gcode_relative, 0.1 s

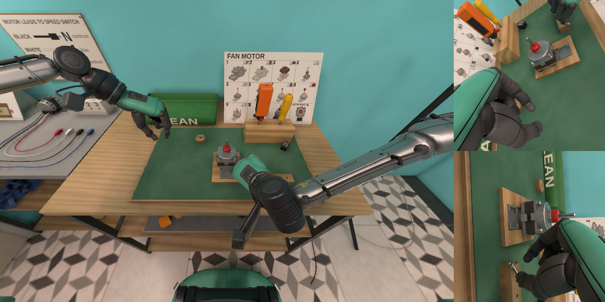R 396 -74 64, 44 -37 -82, 71 70 6, 6, tips 15 32 124, 16 62 126, 6 44 75, -10 40 66, -21 39 60. L 486 200 154, 0 0 -100, -26 97 0, 7, tips 15 -31 125, 16 -62 126, 7 -44 74, -10 -40 66, -22 -39 60. Base. Head 0 39. Camera 149 0 454, 68 0 -74, 0 -100 0

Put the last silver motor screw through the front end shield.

T1 G91 G1 X-0.3 Y-0.1 Z-1.9 A-0.5 B-0.5 C0.0 S6.1
T2 G91 G1 X0.0 Y0.0 Z0.0 A0.0 B0.0 C0.0 S6.9
